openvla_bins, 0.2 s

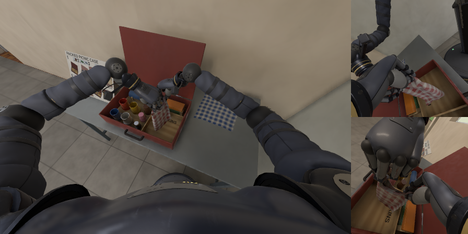R -63 -96 620, -14 57 81, -88 -44 16, 0, tips 14 40 125, 25 48 125, 6 50 126, -10 43 56, -22 42 51. L -97 -38 554, 13 47 87, -91 -29 29, 0, tips 14 -41 124, 25 -48 125, 6 -43 123, -10 -43 56, -22 -42 51. Base. Head -3 58. Camera 727, 0 -53 -85

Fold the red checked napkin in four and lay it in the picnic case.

115 116 118 128 128 128 0 128 128 128 128 128 128 128 128 128 128 128 128 128 128 128 116 116 118 127 129 127 1 128 128 128 128 128 128 128 128 128 128 128 128 128 128 128 128 128 128 128 128
